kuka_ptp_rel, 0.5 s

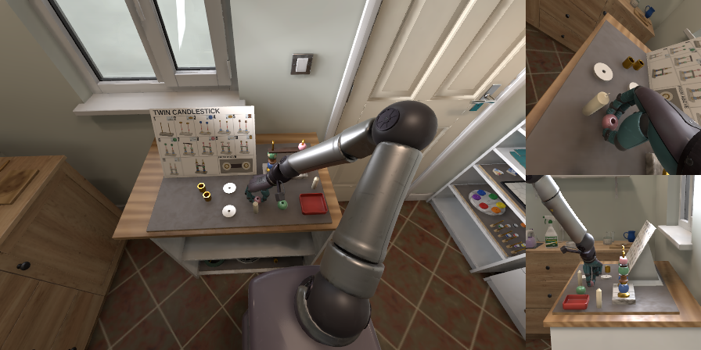R joints 29 51 40 111 20 21 -100, 461 137 31, 0 0 -100, 19 98 0, 23, tips 15 27 124, 24 66 125, 6 66 125, -10 43 56, -22 42 51. Torso joints 704. Base. Head -4 52. Camera 17 148 753, 62 -4 -78, -7 -100 0

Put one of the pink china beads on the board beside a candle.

PTP_REL {A1 0.83, A2 -3.85, A3 0.88, A4 0.26, A5 0.45, A6 3.03, A7 1.68}
GRIP(30.2)
SET_thumb({thumb_x -3.2, thumb_y -31.4, thumb_z 10.1})
SET_index({index_x 1.9, index_y 18.9, index_z 5.2})
SET_middle({middle_x 0.2, middle_y 17.4, middle_z 5.6})
